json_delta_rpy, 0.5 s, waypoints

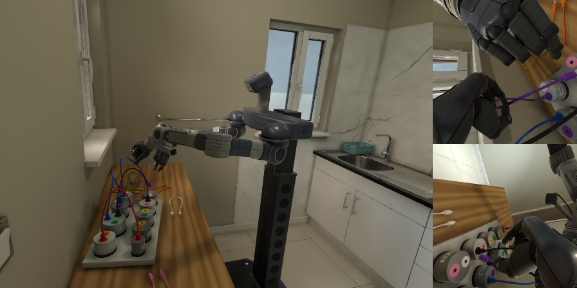R 550 -88 1048, 43 33 -84, -39 91 16, 18, tips 15 23 125, 15 70 125, 7 43 74, -10 40 66, -21 39 60. L 664 -54 1091, 64 3 -77, -5 100 0, 0, tips 18 -39 107, 19 -53 109, 6 -45 62, -10 -43 56, -22 -42 51. Base. Camera 641 1100 1504, -31 -92 -26, -95 30 6

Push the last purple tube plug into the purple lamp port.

{"right": {"position": {"x": 32.2, "y": 10.3, "z": -33.4}, "rotation": {"roll": 0.3, "pitch": -0.7, "yaw": 0.0}, "grip": 0.25, "thumb": {"thumb_x": 0.0, "thumb_y": -4.0, "thumb_z": 0.0}, "index": {"index_x": 0.0, "index_y": 4.0, "index_z": 0.0}, "middle": {"middle_x": 0.0, "middle_y": 0.2, "middle_z": -0.3}, "little": {"little_x": 0.2, "little_y": 0.1, "little_z": -0.4}}, "left": {"position": {"x": 0.0, "y": -0.2, "z": -0.1}, "thumb": {"thumb_x": 4.0, "thumb_y": -26.5, "thumb_z": -21.2}, "index": {"index_x": 6.0, "index_y": 25.2, "index_z": -21.5}, "middle": {"middle_x": 0.0, "middle_y": 0.8, "middle_z": 0.6}, "ring": {"ring_x": -0.2, "ring_y": -0.2, "ring_z": -0.2}, "little": {"little_x": 0.4, "little_y": 0.0, "little_z": 0.1}}, "base": {"forward": 0.0, "left": -0.1, "turn_left": 0.0}}
